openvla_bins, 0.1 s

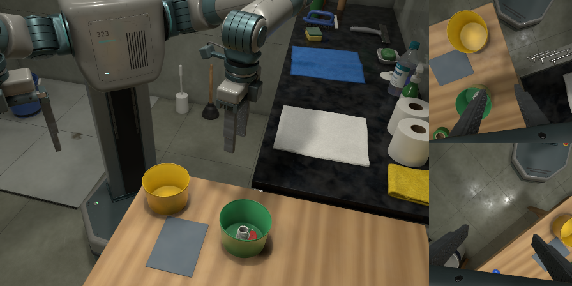R -387 20 728, -2 77 63, 90 -26 35, 128. L 49 -10 852, -3 77 64, 44 -57 70, 56. Camera 742, 2 -78 -63

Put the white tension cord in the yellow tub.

128 128 128 128 128 128 255 132 146 123 128 124 125 111
